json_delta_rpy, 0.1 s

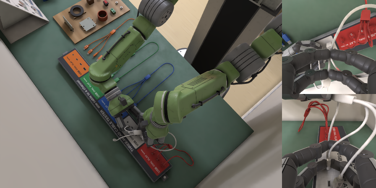R 614 -23 62, 28 91 -29, 96 -27 5, 0, tips 18 -5 143, 18 4 144, -18 7 145, -18 -9 144. L 605 14 137, 9 -8 -99, 63 78 0, 0, tips 18 8 131, 18 -5 132, -18 -7 132, -18 6 132. Base. Camera 802 66 980, -32 -17 -93, -61 79 6

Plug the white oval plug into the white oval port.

{"right": {"middle": {"middle_x": 0.0, "middle_y": 0.1, "middle_z": 1.2}}}
